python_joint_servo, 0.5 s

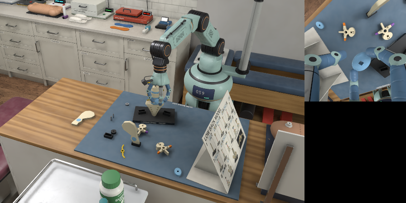R joints 13 41 57 8 70 137, 655 -124 265, 16 8 -98, -87 -45 -18, 44, tips 0 -27 145, 29 14 146, -29 13 146. Torso joints 321. Base. Camera 1747 229 1054, -77 -28 -57, -36 93 3
arm.servo_j([0.236, 0.714, 1.003, 0.145, 1.219, 2.393])
arm.gripper.move(0.044)
arm.move_thumb(0.000, -0.027, 0.145)
arm.move_index(0.029, 0.014, 0.146)
arm.move_middle(-0.029, 0.013, 0.146)
torso.move(0.321)
base.move(0.000, 0.000, 0.000)

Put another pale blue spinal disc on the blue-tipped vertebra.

arm.servo_j([0.374, 0.400, 1.329, 0.149, 1.217, 2.365])
arm.gripper.move(0.030)
arm.move_index(0.022, 0.013, 0.144)
arm.move_middle(-0.022, 0.012, 0.144)
